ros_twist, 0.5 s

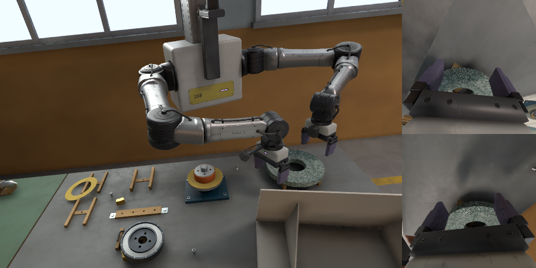R 492 38 73, 0 0 -100, -98 -21 0, 94. L 439 278 72, 0 0 -100, 98 21 0, 94. Base. Camera 1073 -371 627, -83 26 -49, 34 94 -9

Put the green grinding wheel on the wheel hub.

right_twist: {linear: {x: -0.001, y: 0.004, z: -0.024}, angular: {x: 0.00, y: 0.00, z: 0.00}}
right_gripper: {position: 0.094}
left_twist: {linear: {x: 0.002, y: -0.005, z: -0.025}, angular: {x: 0.00, y: 0.00, z: 0.00}}
left_gripper: {position: 0.094}
cmd_vel: {linear: {x: 0.000, y: 0.000}, angular: {z: 0.000}}
